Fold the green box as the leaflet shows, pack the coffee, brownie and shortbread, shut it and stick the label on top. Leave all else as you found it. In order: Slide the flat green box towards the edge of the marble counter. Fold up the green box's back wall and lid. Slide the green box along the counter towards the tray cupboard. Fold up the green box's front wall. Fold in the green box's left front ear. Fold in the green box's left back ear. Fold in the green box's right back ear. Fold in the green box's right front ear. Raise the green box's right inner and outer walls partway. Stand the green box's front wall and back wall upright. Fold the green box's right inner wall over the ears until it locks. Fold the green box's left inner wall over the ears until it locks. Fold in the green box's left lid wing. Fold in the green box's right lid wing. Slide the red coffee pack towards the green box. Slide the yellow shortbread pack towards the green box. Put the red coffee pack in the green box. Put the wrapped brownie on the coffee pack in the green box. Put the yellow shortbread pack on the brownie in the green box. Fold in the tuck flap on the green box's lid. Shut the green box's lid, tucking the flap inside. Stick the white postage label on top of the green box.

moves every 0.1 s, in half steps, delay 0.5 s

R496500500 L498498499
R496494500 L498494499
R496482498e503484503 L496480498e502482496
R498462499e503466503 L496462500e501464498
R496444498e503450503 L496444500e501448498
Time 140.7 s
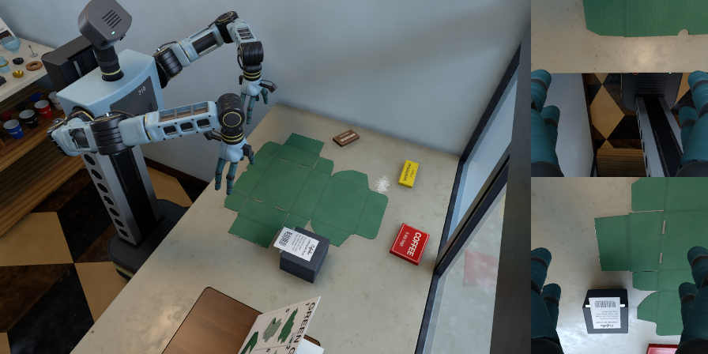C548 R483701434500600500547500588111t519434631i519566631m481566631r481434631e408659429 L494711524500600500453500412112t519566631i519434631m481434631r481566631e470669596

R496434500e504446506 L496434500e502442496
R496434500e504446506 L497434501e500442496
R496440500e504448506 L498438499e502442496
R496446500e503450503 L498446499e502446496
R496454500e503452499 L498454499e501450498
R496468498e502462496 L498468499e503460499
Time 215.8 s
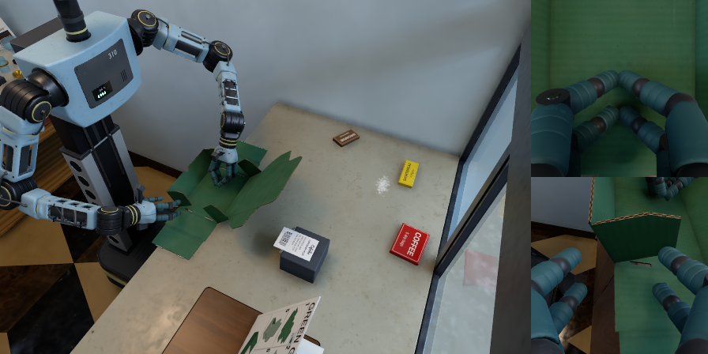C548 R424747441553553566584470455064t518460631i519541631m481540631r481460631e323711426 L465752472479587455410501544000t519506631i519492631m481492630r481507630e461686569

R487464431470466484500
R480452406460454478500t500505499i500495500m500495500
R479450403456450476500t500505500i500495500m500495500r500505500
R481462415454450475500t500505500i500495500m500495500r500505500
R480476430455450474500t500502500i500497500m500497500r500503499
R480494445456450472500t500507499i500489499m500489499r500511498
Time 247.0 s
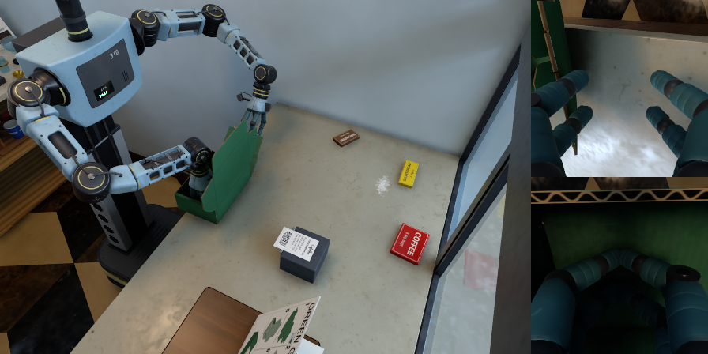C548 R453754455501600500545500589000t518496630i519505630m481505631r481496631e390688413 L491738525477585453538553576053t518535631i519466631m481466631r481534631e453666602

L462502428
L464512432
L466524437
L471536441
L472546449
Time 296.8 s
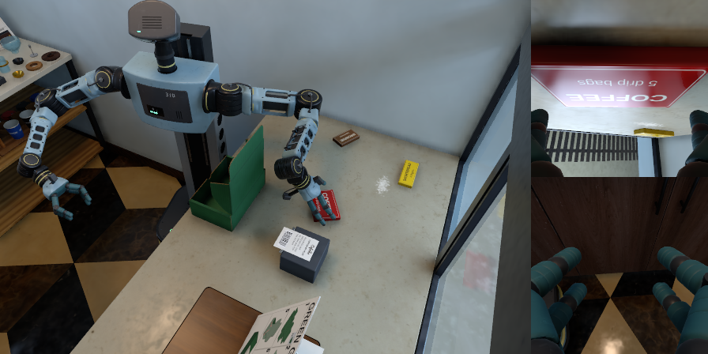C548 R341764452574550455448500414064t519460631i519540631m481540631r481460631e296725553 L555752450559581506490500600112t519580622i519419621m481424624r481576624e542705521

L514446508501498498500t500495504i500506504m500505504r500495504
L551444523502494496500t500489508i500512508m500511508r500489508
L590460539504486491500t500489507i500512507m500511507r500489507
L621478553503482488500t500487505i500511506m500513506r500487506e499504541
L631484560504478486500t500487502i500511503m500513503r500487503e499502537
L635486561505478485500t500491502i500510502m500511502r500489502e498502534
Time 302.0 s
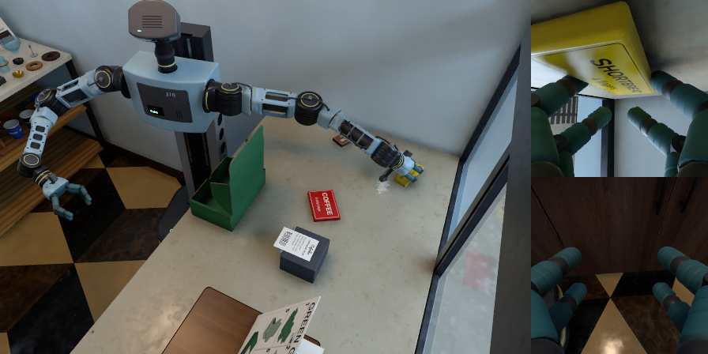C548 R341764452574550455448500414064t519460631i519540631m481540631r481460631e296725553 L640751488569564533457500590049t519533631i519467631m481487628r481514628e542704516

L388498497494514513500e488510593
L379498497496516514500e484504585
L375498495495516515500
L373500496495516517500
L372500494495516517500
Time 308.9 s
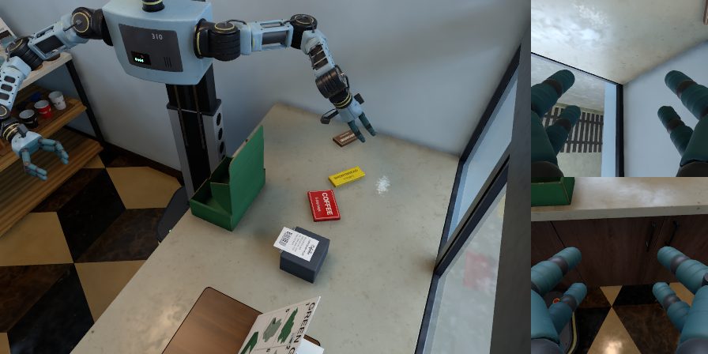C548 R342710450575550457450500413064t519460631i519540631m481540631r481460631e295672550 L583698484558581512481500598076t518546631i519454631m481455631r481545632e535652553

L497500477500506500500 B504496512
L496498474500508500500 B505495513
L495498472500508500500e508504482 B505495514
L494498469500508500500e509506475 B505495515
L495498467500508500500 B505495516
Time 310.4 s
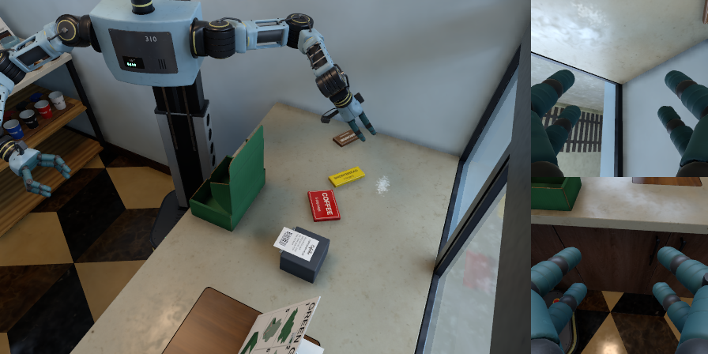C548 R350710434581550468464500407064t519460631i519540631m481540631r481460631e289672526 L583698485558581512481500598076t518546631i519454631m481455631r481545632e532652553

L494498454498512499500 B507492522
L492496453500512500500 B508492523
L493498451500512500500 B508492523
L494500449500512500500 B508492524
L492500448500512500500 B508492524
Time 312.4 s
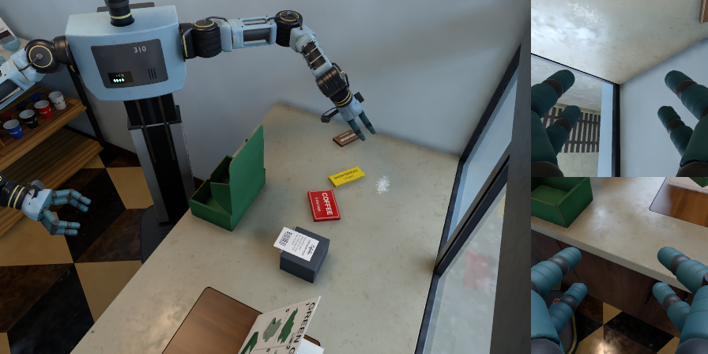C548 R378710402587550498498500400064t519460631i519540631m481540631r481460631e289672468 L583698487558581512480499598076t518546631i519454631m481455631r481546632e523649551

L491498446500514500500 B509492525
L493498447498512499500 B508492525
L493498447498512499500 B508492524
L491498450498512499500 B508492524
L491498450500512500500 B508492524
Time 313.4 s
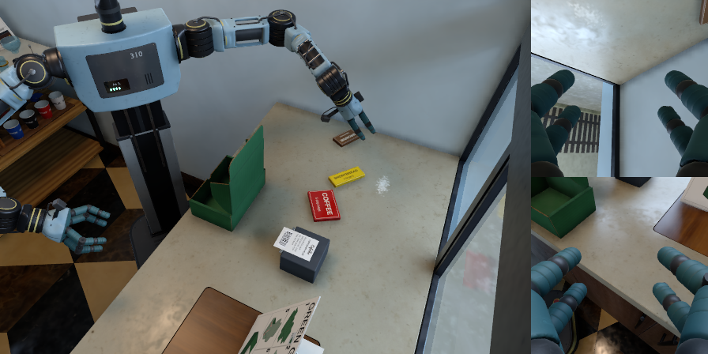C548 R397710390585550514517500401064t519460631i519540631m481540631r481460631e297672438 L583698487558581512480500598076t518546631i519454631m481455631r481546632e517647549

L493500457498510499500e508496471 B507493521
L495500456498510499500e508498473 B507493520
L494498458500510500500e508498473 B507493519
Re501502498 L494498458500510500500e506494472 B506493519
L494498460500510500500 B506494518
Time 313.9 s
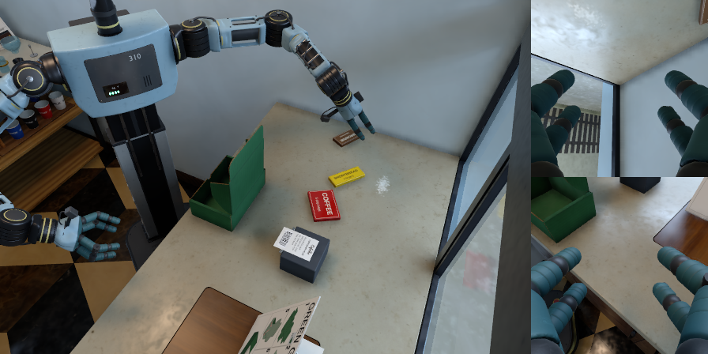C548 R406710385584550522525500403064t519460631i519540631m481540631r481460631e302672425 L583698487557581512480500598076t518546631i519454631m481455631r481546632e515647548

L493496462498510499500 B506494518
L494498464500508500500 B506494517
L495498467500508500500 B505495516
L494498469500508500500 B505495515
L496498470500508500500 B505495515
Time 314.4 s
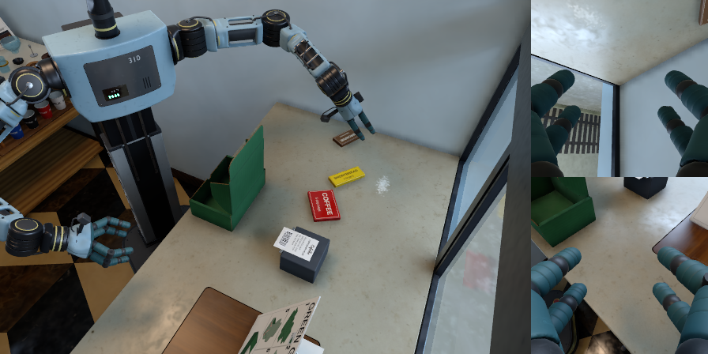C548 R414710382582550528532500405064t519460631i519540631m481540631r481460631e308671413 L583698487557581512480500598076t518546631i519454631m481455631r481546632e512646546

L495498472500508500500 B505495514
L495498472 B504496513
L494498473498506499500 B504496512
L495498476498506499500 B504496511
L496498479 B503496510
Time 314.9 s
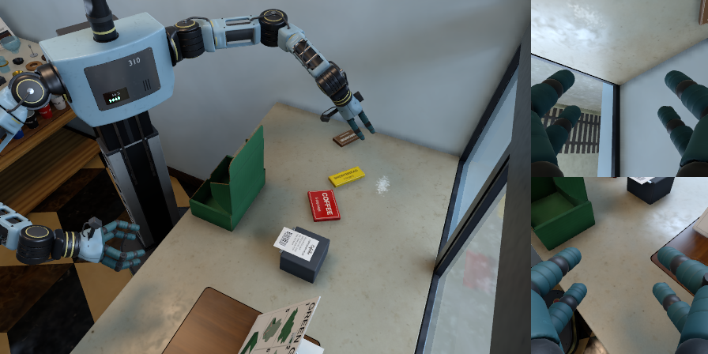C548 R421710380580550533538500407064t519460631i519540631m481540631r481460631e313671405 L583698487557581512480500598076t518546631i519454631m481455631r481546632e510645546

L495500481500504500500 B503497509
L496498483500504500500 B503497508
L496498485500504500500 B503498507
L498498486500504500500 B502498507
L496498489501504498500 B502498506
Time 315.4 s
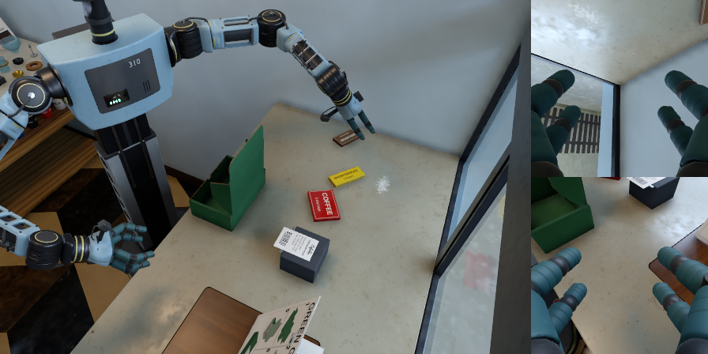C548 R427710378579550536542500409064t519460631i519540631m481540631r481460631e318671398 L583698487557581511480500598076t518546631i519454631m481455631r481546632e509645545

L497498492 B501498505
L496498494500502500500 B501499503
L498498495 B501499502
B501499502
L499500497
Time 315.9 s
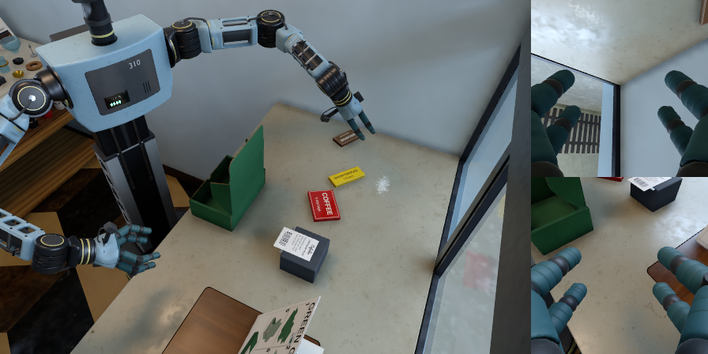C548 R430710378578550539545500410064t519460631i519540631m481540631r481460631e321671394 L583698487557581512480500598076t518546631i519454631m481455631r481546632e508645544

hold
hold
L497498503
hold
hold
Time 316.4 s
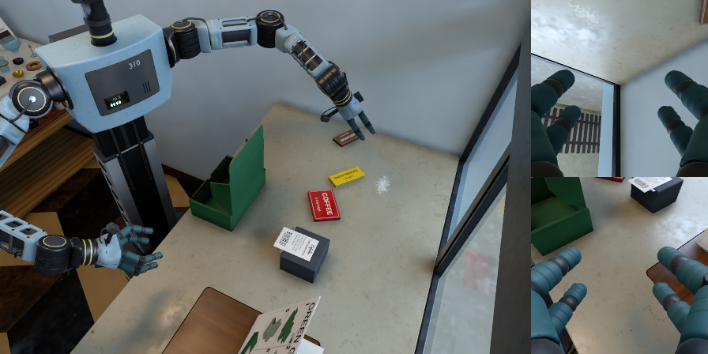C548 R431710377577550539546500411064t519460631i519540631m481540631r481460631e322671392 L583698487557581512480500598076t518546631i519454631m481455631r481546632e508645543

hold
Lt500501500i500499500m500499500r500501500
Lt500505501i500494501m500494501r500506501
Lt500512501i500487501m500487501r500513501
Lt500516500i500483500m500483500r500517500
Lt500514499i500486499m500485499r500515499
hold
Lr500504499
hold
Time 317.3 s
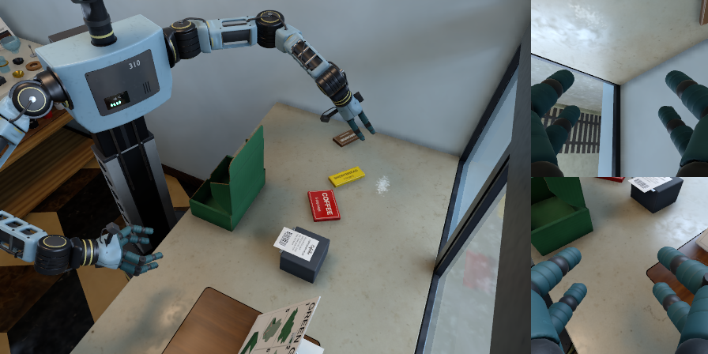C548 R431710377577550539546500411064t519460631i519540631m481540631r481460631e322671392 L583698487557581512480500598079t518548632i519453631m481453632r481547632e508645543

hold
L487512485488484508500
L476528470477468518500
L466540459467456525500
L463542455465452526500
L463542455465450526500
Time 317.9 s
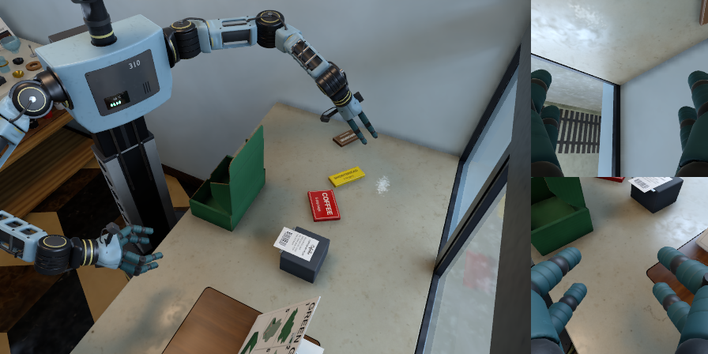C548 R431710377577550539546500411064t519460631i519540631m481540631r481460631e322671392 L583698487557581512480500598112t518566631i519434631m481434631r481566631e508645543

L463542455464450528500
L463544455464450528500
L463544455462452527500
L465544456463452525500
L464544458464452528500
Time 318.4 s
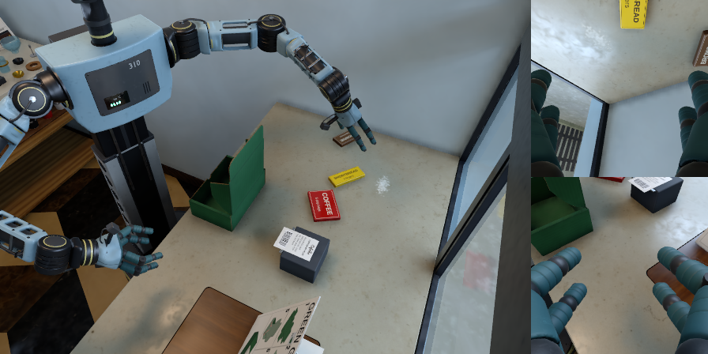C548 R431710377577550539546500411064t519460631i519540631m481540631r481460631e322671392 L578704481545589509459511591112t518566631i519434631m481434631r481566631e509647538

L462542457464452528500
L462542457464452528500
L462544457465452526500e496520498
L462544457462450527500e497522503
L464546458462450527500e495524507
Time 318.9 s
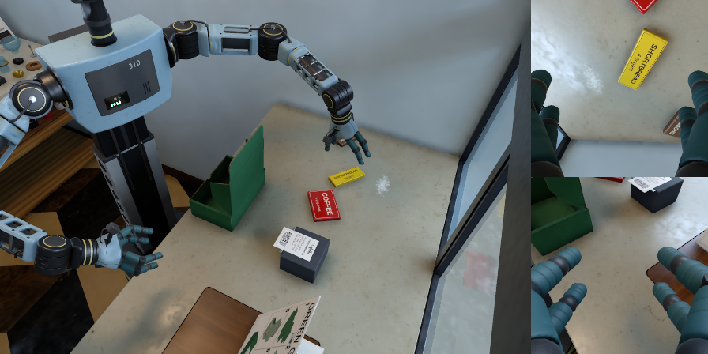C548 R431710377577550539546500411064t519460631i519540631m481540631r481460631e322671392 L570714470526597497427521565112t518566631i519434631m481434631r481566631e509651532

L463544460462450527500e496526509
L461546459465452526500
L463542460465454524500
L473530473475468517500
hold
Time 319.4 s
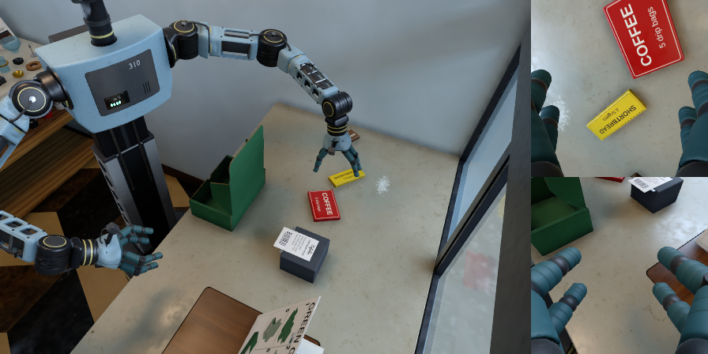C548 R431710377577550539546500411064t519460631i519540631m481540631r481460631e322671392 L562723460511597478406517529112t518566631i519434631m481434631r481566631e509656531

L495504498494494504500
hold
hold
L497498501
L497514497t500498500i500504501m500503501r500497501
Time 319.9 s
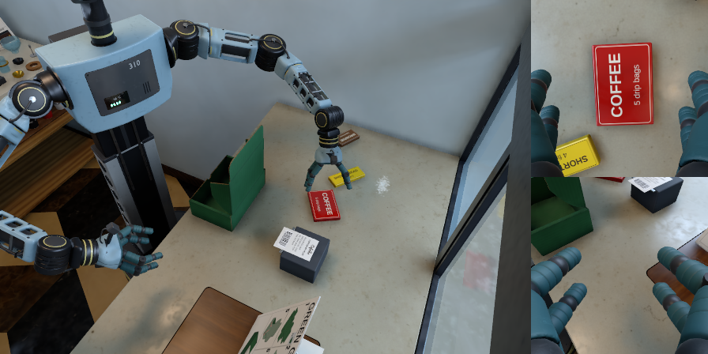C548 R431710377577550539546500411064t519460631i519540631m481540631r481460631e322671392 L555733451505590457400502493112t518566631i519434631m481434631r481566631e508661533

L500542491t500494502i500510503m500509503r500491503
L500568485t500498500i500503501m500503501r500498501
L502582481t500495501i500508502m500508502r500492502
L501578483t500500499i500498499m500499498r500501498
L499566487t500499500i500503500m500502500r500498500
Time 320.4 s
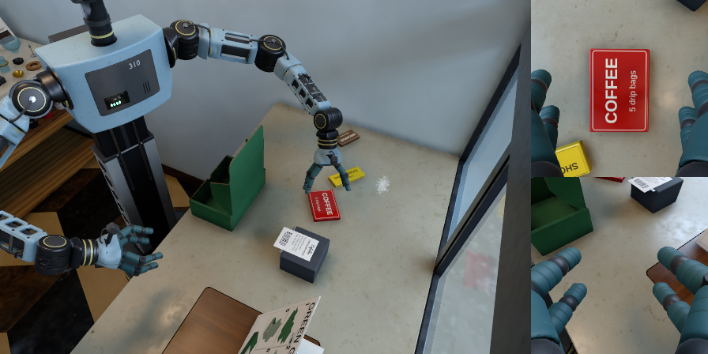C548 R431710377577550539546500411064t519460631i519540631m481540631r481460631e322671392 L555733450504589455400500490112t518566631i519434631m481434631r481566631e508662534

L499546493t500501499i500496498m500497498r500503498
L497524497t500497501i500503501m500503501r500497501
Lt500501499i500497499m500497499r500503499
Li500497499m500498499r500502499
Lt500491499i500508499m500508499r500492499
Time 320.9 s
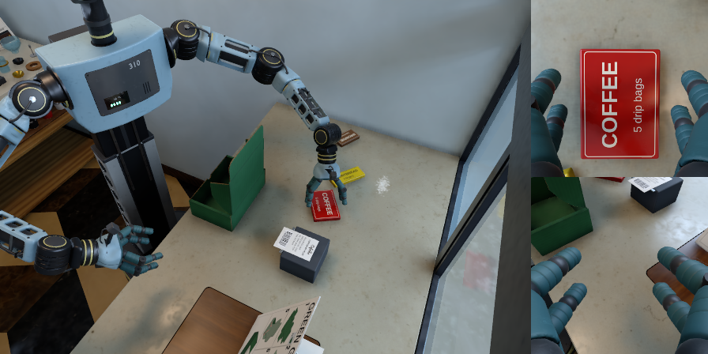C548 R431710377577550539546500411064t519460631i519540631m481540631r481460631e322671392 L555748447504589455400499491104t518561632i519441633m481440633r481560633e506668526

Lt500489500i500510499m500510499r500490499
Lt500489500i500510499m500510499r500490499
Lt500489499i500510499m500510499r500490499
Lt500497500i500501500m500501500r500499500
Lt500499500i500504501m500505501r500495501
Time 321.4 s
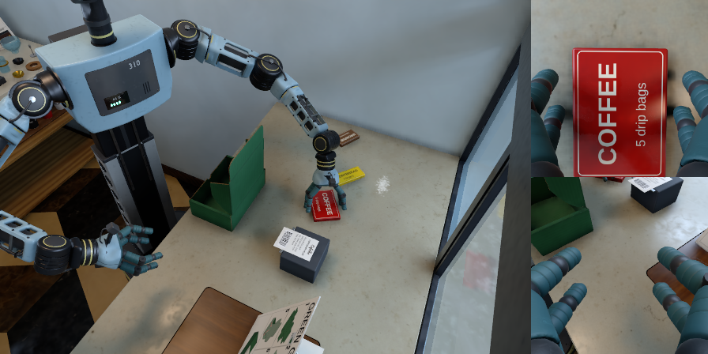C548 R431710377577550539546500411064t519460631i519540631m481540631r481460631e322671392 L555752446504589455400500490105t518561631i519440632m481439632r481561632e505672522

Lt500497501i500509501m500512502r500488502
Lt500492500i500516500m500519501r500481501
Lt500493500i500513500
hold
hold
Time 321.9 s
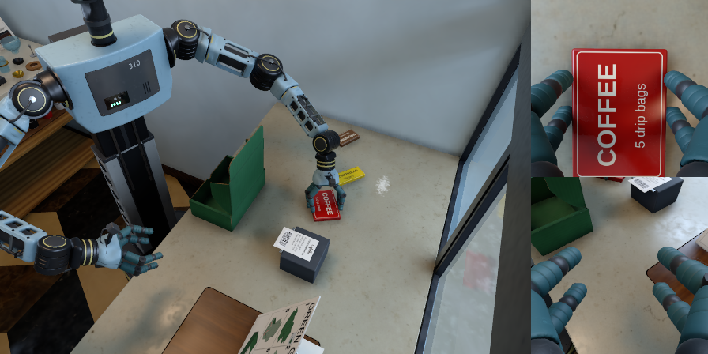C548 R431710377577550539546500411064t519460631i519540631m481540631r481460631e322671392 L555752446504589455400500490078t518546631i519452631m481448631r481552631e505672522

Li500500501m500516501r500484501
L498488504t500502500i500492500m500510500r500490500
L498470505i500492499m500511499r500489499
L499452508m500513499r500487499
L498440510i500497499m500515499r500485499
L498432510m500517500r500483500e512462527
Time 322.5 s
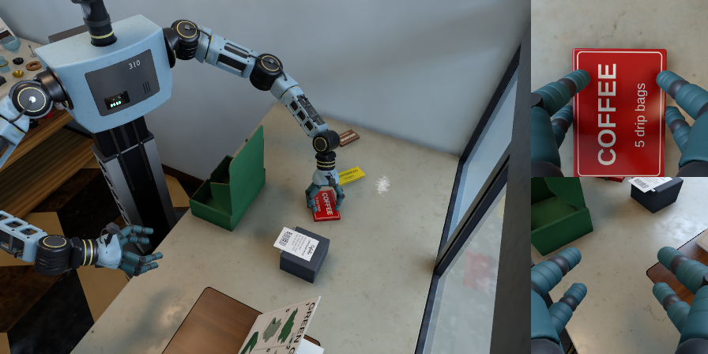C548 R431710377577550539546500411064t519460631i519540631m481540631r481460631e322671392 L555752446504589455400500490056t518539631i519467632m481450631r481550631e505672522

L496430509m500519500r500481500
L497442507m500520500r500480500
L498464505m500522499r500478499
Lm500524499r500476499
L497494501500500500500m500525499r500475499
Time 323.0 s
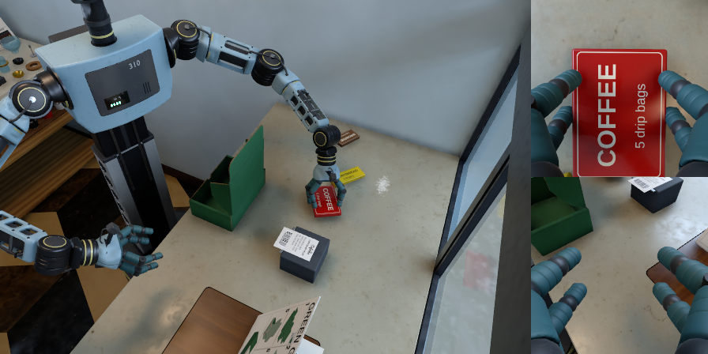C548 R431710377577550539546500411064t519460631i519540631m481540631r481460631e322671392 L555746447504589455400500490065t518541631i519460631m481450630r481550630e506669526

L497498501m500527499r500473499
Lm500528498r500472498
L494490499m500530498r500470498
L476450494500508500500m500531498r500469498
L455404489501518503500m500533497r500467497
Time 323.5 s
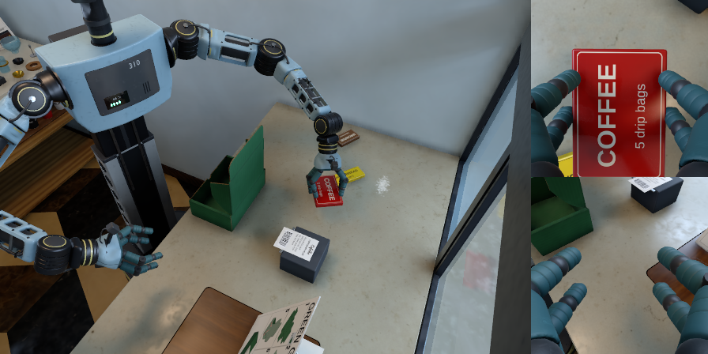C548 R431710377577550539546500411064t519460631i519540631m481540631r481460631e322671392 L555736448504589455400500490065t518541631i519459631m481450630r481550630e507663530

L438372488501524503500m500534497r500466497
L427358487502528505500m500536496r500465496
L422358490503528503500m500537496r500463496
L418358492503528503500m500538495r500462495e502456514
L411364498503528503500m500540495r500461495e502454516
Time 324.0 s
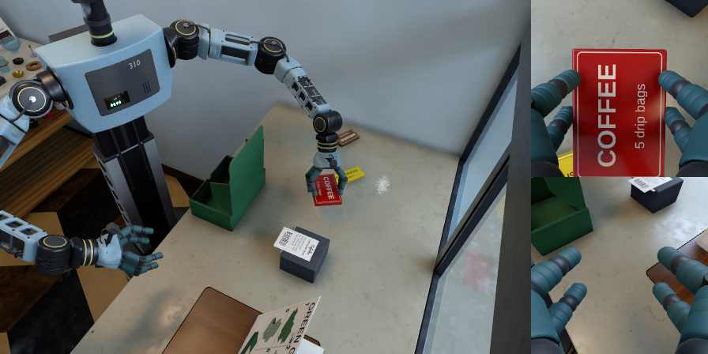C548 R432710377577550539546500411064t519460631i519540631m481540631r481460631e322671392 L553732447503589455400500492065t518541631i519459631m481451630r481549630e508662531

L404366504503528503500m500541494r500459494
L397374510503528503500m500542493r500458493
L390378513503528503500m500543493r500457493
L381388517504526502500m500545492r500455492
L373398521504526502500m500546491r500454492
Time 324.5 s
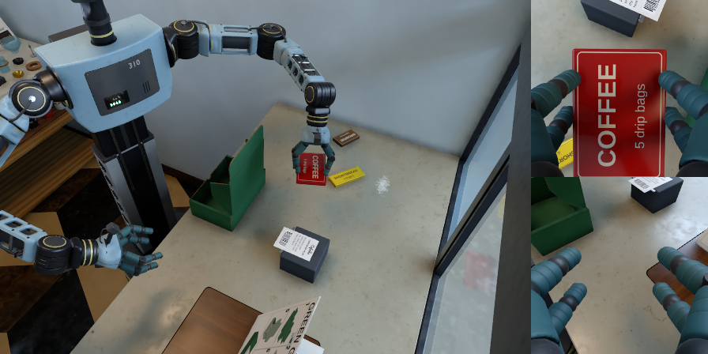C548 R431710377577550539546500411064t519460631i519540631m481540631r481460631e322671392 L538703445493590456401498511065t518541631i519459631m481451630r481549630e508653538

L365414528504524500500m500547491r500453491
L357434533506524501500m500548490r500452490
L350466537507522499500e498484505
L350500539508520497500e498490504
L359544536508516497500e498496504
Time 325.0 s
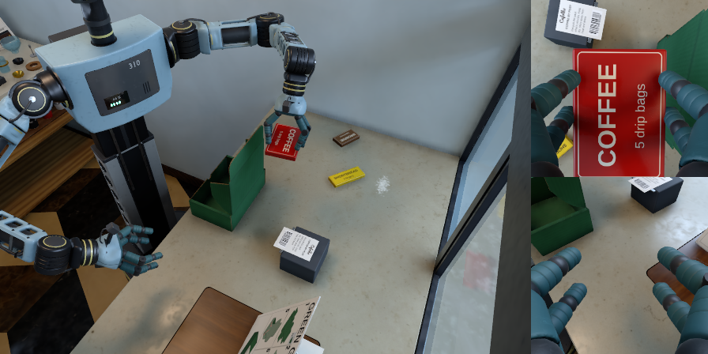C548 R431710377577550539546500411064t519460631i519540631m481540631r481460631e322671392 L516678446485590460405497530065t518541631i519459631m481451630r481549630e508645542

L377582531508512497500
L404616525506508496500
L428638519506506496500
L453650512505502498500
L471656507505500498500
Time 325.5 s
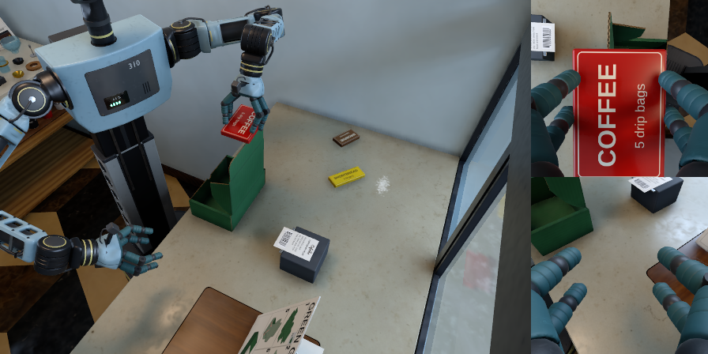C548 R431710377577550539546500411064t519460631i519540631m481540631r481460631e322672392 L486669453482592466410498544065t518541631i519459631m481451630r481549630e507641544

L487658501503500497500
L496660498504500495500e501552474
L506660496504498495500e499550471
L514660493
L521660492502496496500
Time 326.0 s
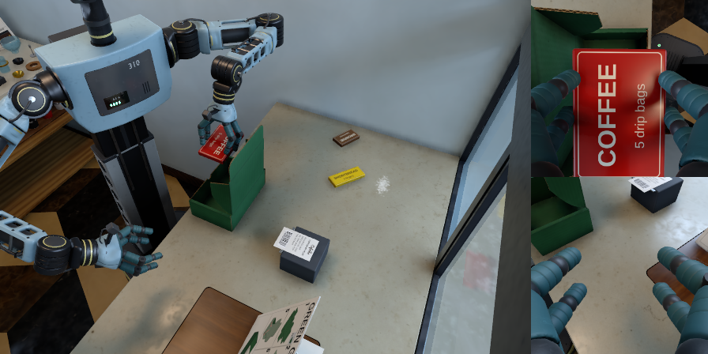C548 R431710377577550539546500411064t519460631i519540631m481540631r481460631e322672392 L469695456483594472412499547065t518541631i519459631m481451630r481549630e508646543

L526652492502496496500
L519616495
L511574500
L504544502
L501530503501500498500
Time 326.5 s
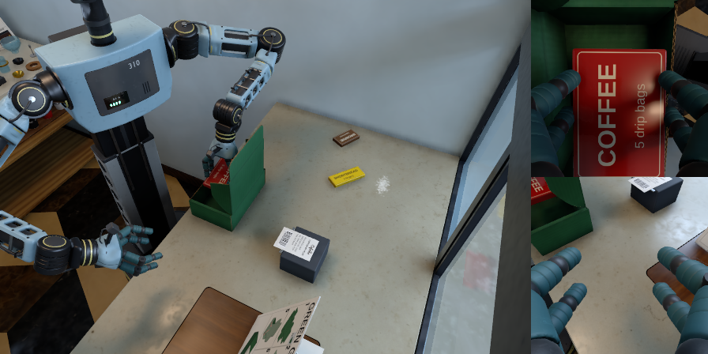C548 R431710377577550539545500411064t519460631i519540631m481540631r481460631e322671392 L470729455485596475412499547065t518541631i519459631m481452630r481549630e508657538

L499522502
L499518502
hold
Lt500508500i500491500m500542494r500458494
Lt500521499i500477499m500532502r500468502
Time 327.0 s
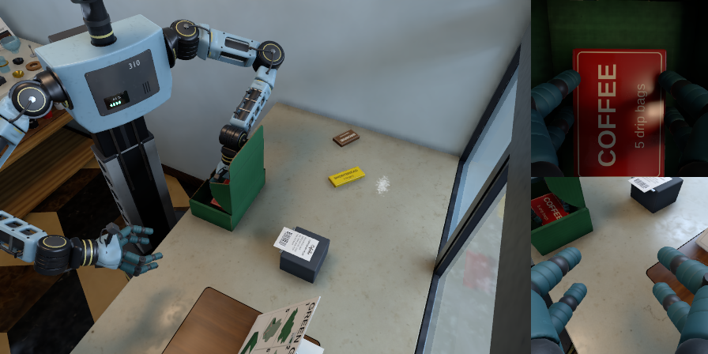C548 R431710377577550539546500411064t519460631i519540631m481540631r481460631e322671392 L473749454487596475411500545065t518541631i519459631m481452630r481549630e506666533

Lt500524498i500474498m500530503r500470503
Li500479498m500528503r500472503
Lt500503500i500496500m500526502r500474502
Lt500497501i500503501m500524502r500476502
Lt500496501i500505500m500522501r500479501
